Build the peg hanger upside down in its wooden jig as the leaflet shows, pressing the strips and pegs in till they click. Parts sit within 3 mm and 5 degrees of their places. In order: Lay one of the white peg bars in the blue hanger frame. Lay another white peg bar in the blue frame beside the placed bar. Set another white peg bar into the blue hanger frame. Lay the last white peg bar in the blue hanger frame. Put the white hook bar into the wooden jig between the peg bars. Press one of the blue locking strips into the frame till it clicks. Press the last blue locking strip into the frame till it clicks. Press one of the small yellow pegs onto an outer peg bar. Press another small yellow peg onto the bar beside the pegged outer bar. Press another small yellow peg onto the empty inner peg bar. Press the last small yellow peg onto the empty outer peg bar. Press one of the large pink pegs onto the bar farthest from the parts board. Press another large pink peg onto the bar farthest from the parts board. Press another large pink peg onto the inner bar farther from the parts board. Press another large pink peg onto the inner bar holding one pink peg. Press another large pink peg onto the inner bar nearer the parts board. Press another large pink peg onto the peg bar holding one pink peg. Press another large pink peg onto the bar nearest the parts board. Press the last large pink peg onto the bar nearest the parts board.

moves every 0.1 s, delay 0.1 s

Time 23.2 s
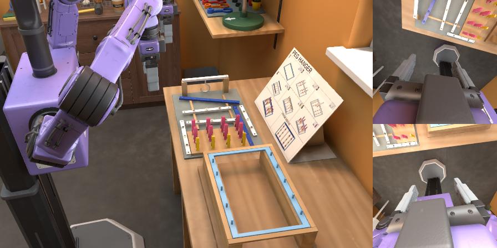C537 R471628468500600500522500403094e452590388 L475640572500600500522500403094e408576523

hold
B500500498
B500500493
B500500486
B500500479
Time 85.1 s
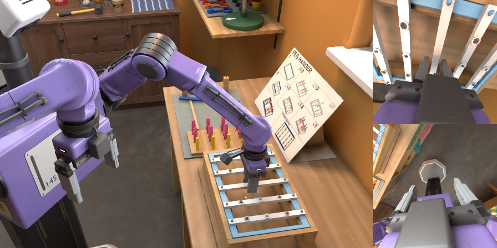C537 R452628371500600500450500413094e384590325 L543705438500600500515500401032e478597443

L500494500
L500487502
L498478511
L495471524
L492472541500501500500
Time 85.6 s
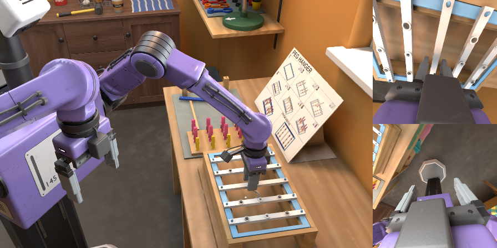C537 R452628371500600500450500413094e384590325 L543702438500600500515500401032e477596444

L490478556500502500500
L488487566500503500500e495481529
L487494571500504500500e499484531
L486500573500504500500
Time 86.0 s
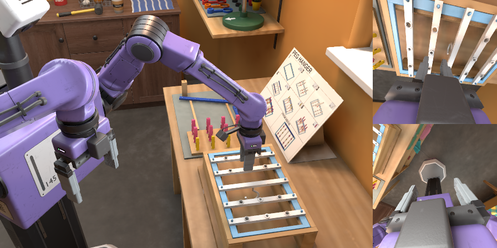C537 R452628371500600500450500413094e384590325 L541695453500600500513500401032e474589452

L486503573501505500500
L486505573501505501500
L486506573501505501500
L486506573500505500500
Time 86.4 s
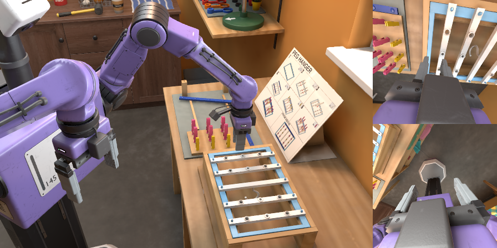C537 R452628371500600500450500413094e384590325 L537695479500600500507500400032e476584466

L486506573500504500500
L486506573501504500500
L486506573501505500500
L486506573501505500500
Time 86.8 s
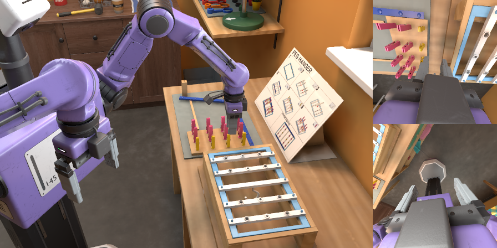C537 R452628371500600500450500413094e384590325 L534697500500600499503499400032e477584477

L487506573501505500500
L486507573501505500500e503510541
L486507574501504500500
L486507573501504500500
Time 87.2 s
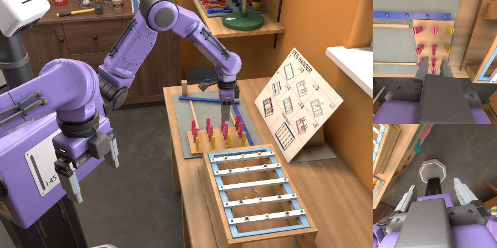C537 R452628371500600500450500413094e384590325 L530699523500600499498499400032e478586491

L487506573501504500500e505517536
L487506573501505500500e506520534
L487506573501505500500e509523530
L486507573501505500500e508526533
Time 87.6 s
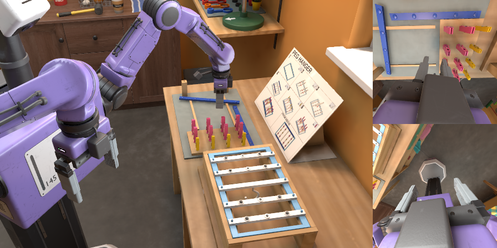C537 R452628371500600500450500413094e384590325 L526701546500600500493500400032e479591503

L486509573501505500500e509531533
L487513572500505500500e507535537
L487517571500504500500
L489523566501504499500
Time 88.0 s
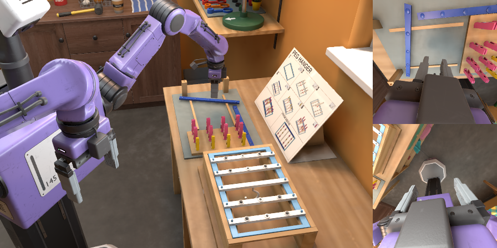C537 R452628371500600500450500413094e384590325 L523704569500600500487499401032e482600514

L490529558501503499500
L492533544
L494534529
L497529516
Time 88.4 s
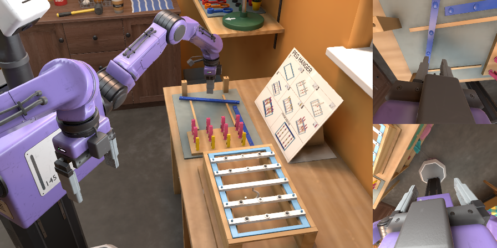C537 R452628371500600500450500413094e384590325 L519713589500600499483499401032e482616529

L500521507501500500500
L501512502
hold
L500502500
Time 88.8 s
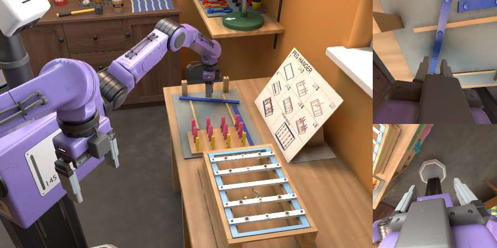C537 R452628371500600500450500413094e384590325 L519720592500600500483500401032e482621531

hold
hold
L500504500
L500509499
L499515499
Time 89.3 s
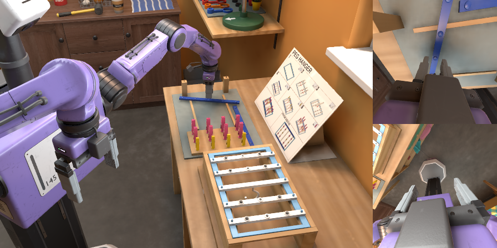C537 R452628371500600500450500413094e384590325 L519720592500600500483500401032e482621531

L499518500
L500517500
L500513500
hold
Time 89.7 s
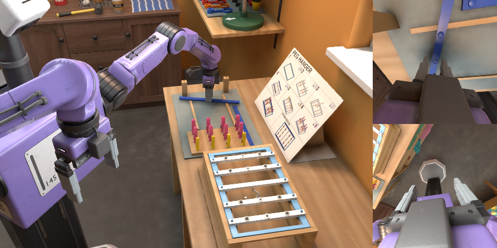C537 R452628371500600500450500413094e384590325 L519725592500600500483500401032e482624532

hold
hold
L500500500500500500475
hold
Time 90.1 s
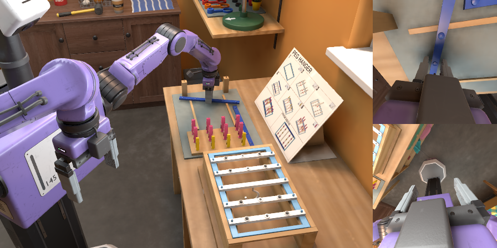C537 R452628371500600500450500413094e384590325 L519727592500600500483500401032e482625533

hold
hold
L500499500
L500493500
L501485499
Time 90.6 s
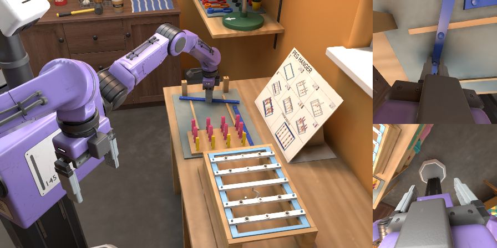C537 R452628371500600500450500413094e384590325 L519727592500600500483500401018e482626533

L502470494
L504458487
L509451473500502500500
L514451459500504500500
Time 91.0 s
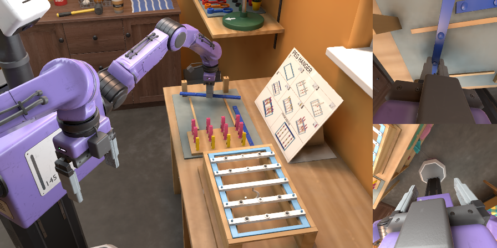C537 R452628371500600500450500413094e384590325 L520718590500600500483500401018e482620530

L519459447500508500500
L522467439499512500500
L524477433499515501500
L525483430499517501500
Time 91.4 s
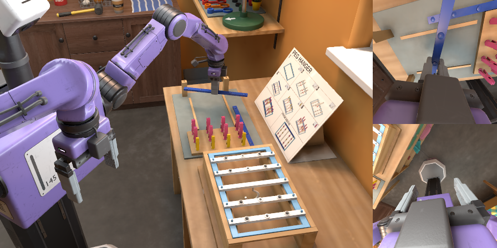C537 R452628371500600500450500413094e384590325 L525705574501600501475501403018e483605519

L526488429500519501500
L526491428500520500500
L526492428500520500500e504483463
L526493428499520500500e503486464
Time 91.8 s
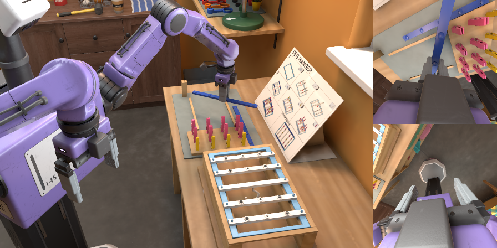C537 R452628371500600500450500413094e384590325 L533701551500600501456501410018e484596507

L525493429499519500500
L525494429499519500500
L526493429499519500500
L526493429500519500500
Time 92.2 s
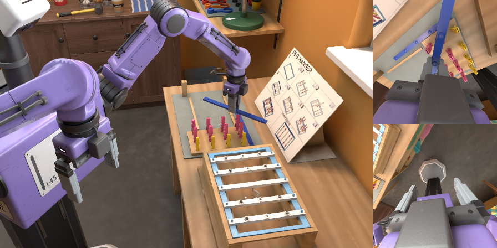C537 R452628371500600500450500413094e384590325 L541699529500600500438500422018e484592496

L526493429500519500500
L526493429500520500500
L526493429499520500500
L526493429499520500500
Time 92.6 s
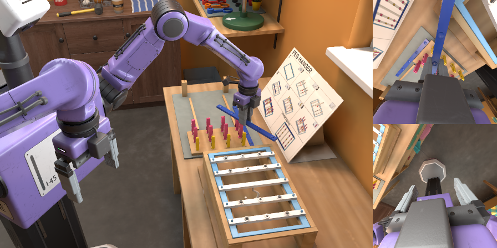C537 R452628371500600500450500413094e384590325 L550697504500600501421501439018e485591484

L526493429499519500500e507506470
L525494429500519500500
L526494429500519500500
L526494428500519500500
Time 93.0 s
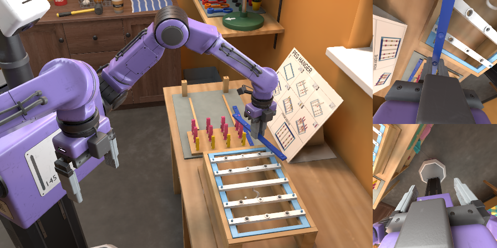C537 R452628371500600500450500413094e384590325 L556695484500600501411500454018e487592477

L526495429499519500500
L525496429499519500500
L525499432499517500500
L523502435499514500500
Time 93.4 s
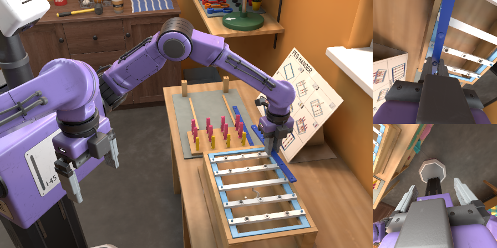C537 R452628371500600500450500413094e384590325 L564693462500600501403500474018e490597468

L520508445499510499500
L516512456
L510515472
L505514486500501500500
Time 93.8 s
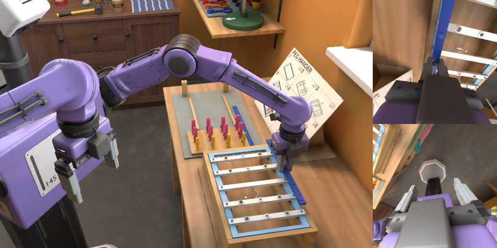C537 R452628371500600500450500413094e384590325 L570696444500600500401500484018e494606461

L502510494
hold
hold
hold
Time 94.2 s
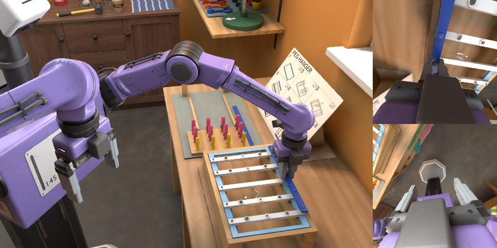C537 R452628371500600500450500413094e384590325 L571699442500600500401500485018e496610459

hold
L500501501
L500503501
L500506501
L500509501
L500511501
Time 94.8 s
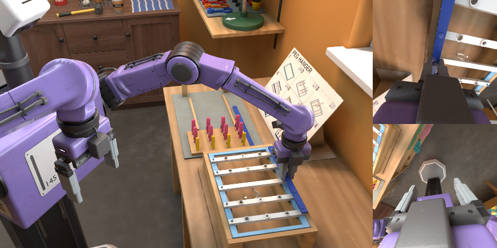C537 R452628371500600500450500413094e384590325 L571700442500600500401500485018e496610459

L500512500
L500512500
L500513500
L500515500
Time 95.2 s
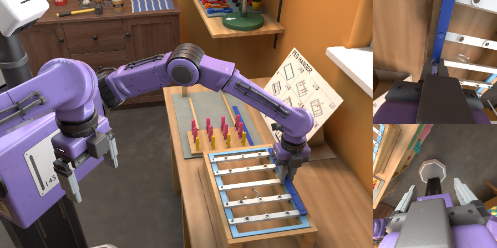C537 R451628371500600500450500413094e384590325 L571702442500600500401500485018e497612459

L500516500
hold
hold
L500508500
L500502500
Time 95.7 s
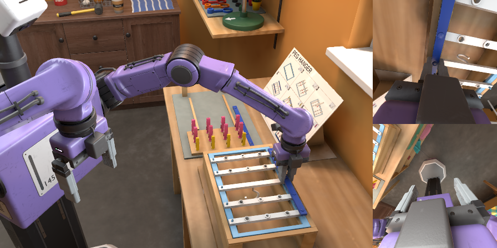C537 R451628371501600500450500413094e384590325 L571702442501600500401501485018e497612459

L500501500
hold
hold
hold
L500501500500500500515
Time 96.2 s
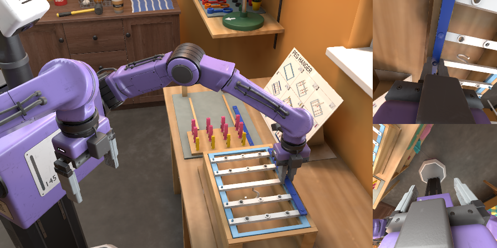C537 R452628371500600500450500413094e384590325 L571702442500600500401500485018e497611459

hold
hold
hold
L499498500
L499494501
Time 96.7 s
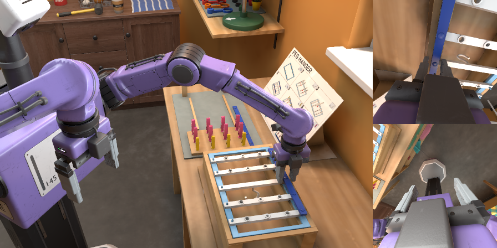C537 R452628371500600500450500413094e384590325 L571702442500600500401500485033e497611459

L499487503e496493499
L497481513
L495478526
L492479542
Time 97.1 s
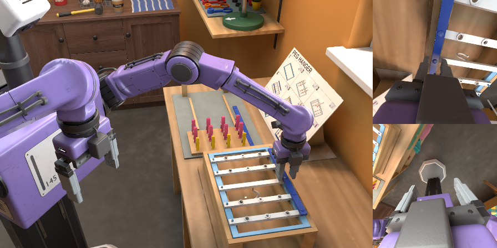C537 R452628371500600500450500413094e384590325 L570699444500600500401500485033e495607460

L489484557500500500492
L486490566
L485495570
L485498570
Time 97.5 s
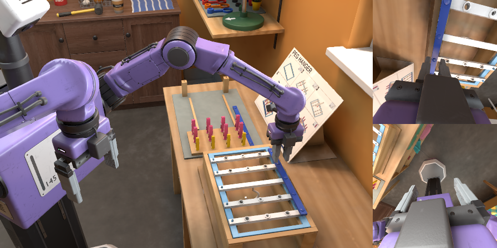C537 R452628371500600500450500413094e384590325 L568694459501600500401501485025e493601467

L485500570
L485501571e493491534
L485502572e494494534
L484502572e494496534
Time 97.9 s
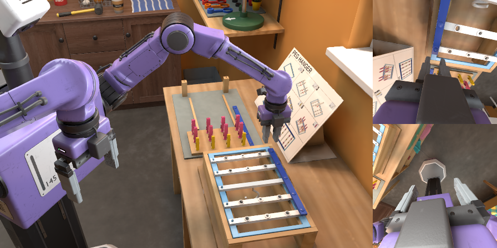C537 R452628371500600500450500413094e384590325 L564693484501600500401501485025e490596481

L484502571
L485501571
L485502571
L485504571
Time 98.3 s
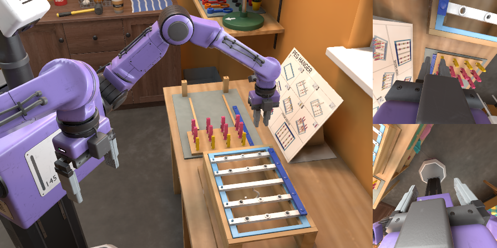C537 R452628371500600500450500413094e384590325 L560694504501600500401501485025e489596490

L485506571
L485511570
L485516569
L486525565
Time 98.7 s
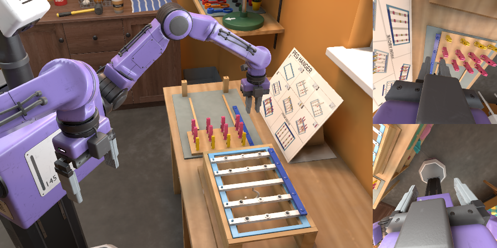C537 R452628371500600500450500413094e384590325 L556695526500600500401500485025e487598502

L487534560
L490543550
L492549539
L495548526
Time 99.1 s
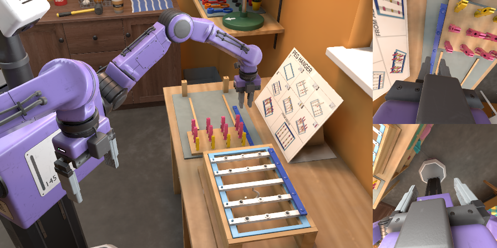C537 R452628371500600500450500413094e384590325 L552705546500600500401500485025e488606513

L497542515
L499532507
L499522502500501500500
hold
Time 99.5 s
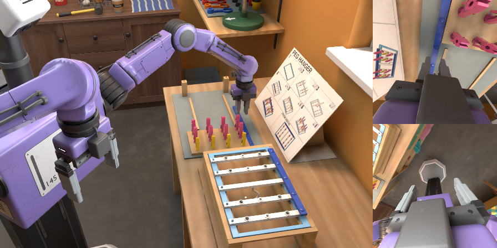C537 R452628371500600500450500413094e384590325 L551719552500600500401500485025e491616518

hold
L500502500
hold
hold
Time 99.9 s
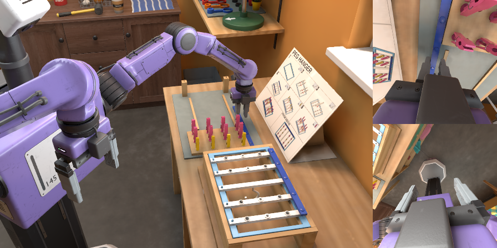C537 R452628371500600500450500413094e384590325 L551722552500600500401500486025e491619519

hold
L500501500
L501504500
L501508500
L501512500
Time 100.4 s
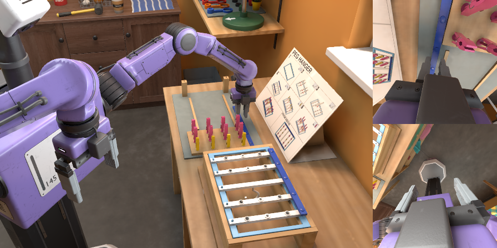C537 R452628371500600500450500413094e384590325 L551723553500600500401500486025e491619519

L500515500
L500515500
L500513500
L500509500
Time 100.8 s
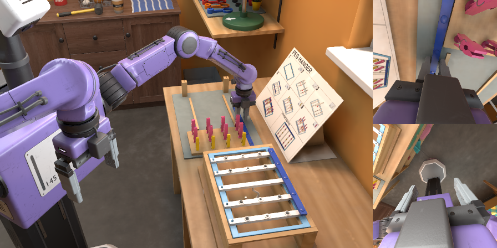C537 R452628371500600500450500413094e384590325 L551727553500600500401500486025e492622520

hold
L500502499
hold
L500501500500500500483
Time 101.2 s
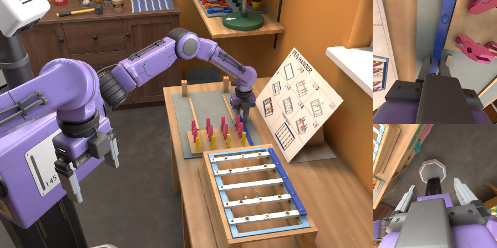C537 R452628371500600500450500413094e384590325 L551729553500600500401500486025e493624520

L500500500
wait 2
L500499500
L500493500
L500485500
